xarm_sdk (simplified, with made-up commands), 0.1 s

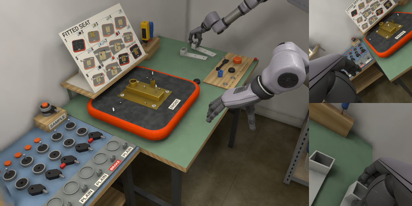R 210 -721 24, 0 0 -100, 57 -82 0, 24, tips 14 27 124, 22 66 125, 5 66 125, -12 41 58, -27 38 53. L 475 325 325, 6 7 -100, -74 67 0, 96, tips 15 12 123, 26 -105 124, 5 -106 125, -16 -106 122, -40 -102 103. Base. Camera 819 894 893, -15 -77 -62, -98 22 -3
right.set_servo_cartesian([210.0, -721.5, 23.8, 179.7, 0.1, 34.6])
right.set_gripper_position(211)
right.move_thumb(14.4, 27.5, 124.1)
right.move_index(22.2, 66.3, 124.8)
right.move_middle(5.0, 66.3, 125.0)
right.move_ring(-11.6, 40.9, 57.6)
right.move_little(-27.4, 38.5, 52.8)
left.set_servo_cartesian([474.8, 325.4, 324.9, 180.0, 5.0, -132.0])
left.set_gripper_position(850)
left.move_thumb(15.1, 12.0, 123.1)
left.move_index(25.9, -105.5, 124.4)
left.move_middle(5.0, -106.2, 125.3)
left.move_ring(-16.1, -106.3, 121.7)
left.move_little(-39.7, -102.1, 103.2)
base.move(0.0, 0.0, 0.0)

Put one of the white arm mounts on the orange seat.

right.set_servo_cartesian([223.8, -709.6, 50.4, 180.3, 0.2, 30.8])
right.set_gripper_position(79)
right.move_thumb(19.7, 64.4, 107.2)
right.move_index(21.2, 48.6, 118.9)
right.move_middle(5.0, 47.8, 117.1)
right.move_ring(-11.5, 41.4, 56.6)
right.move_little(-27.2, 39.0, 51.7)
left.set_servo_cartesian([474.8, 324.7, 324.8, 180.0, 5.0, -132.0])
left.move_thumb(15.0, 11.9, 123.1)
left.move_index(25.9, -105.4, 124.4)
left.move_little(-39.7, -102.0, 103.2)
